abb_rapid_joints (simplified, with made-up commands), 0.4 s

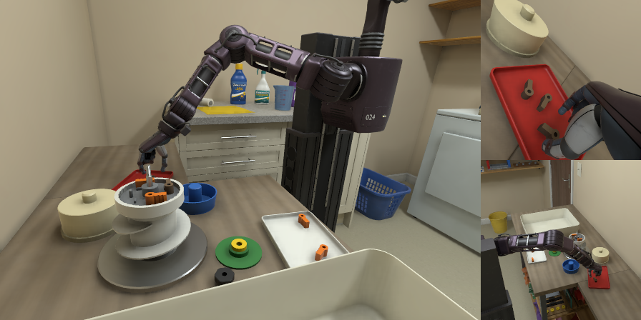R joints 61 141 -123 93 55 -15 84, -88 -655 849, 0 0 -100, -4 -100 0, 26, tips 13 13 104, 13 66 105, 6 37 62, -8 33 55, -18 32 49. Torso joints 608. Base. Camera 645 -721 1139, -85 41 -34, 42 91 4
MoveAbsJ [60.6,141.0,-123.3,92.8,55.1,-14.5,83.5], v10, fine, tool0;
g_MoveTo 26.3;
Set_thumb [12.6,12.5,104.3];
Set_index [12.5,66.0,105.2];
Set_middle [5.7,36.8,61.8];
Set_ring [-8.0,33.5,55.0];
Set_little [-17.6,32.2,49.1];
Set_torso [607.9];
Set_base [0.0,0.0,0.0];

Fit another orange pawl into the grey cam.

MoveAbsJ [57.6,145.1,-111.5,109.8,48.9,-28.9,88.0], v200, fine, tool0;
g_MoveTo 26.4;
Set_thumb [12.7,12.2,104.1];
Set_index [12.3,66.6,104.8];
Set_middle [5.7,36.4,61.1];
Set_ring [-8.0,33.7,55.1];
Set_little [-17.4,32.3,49.2];
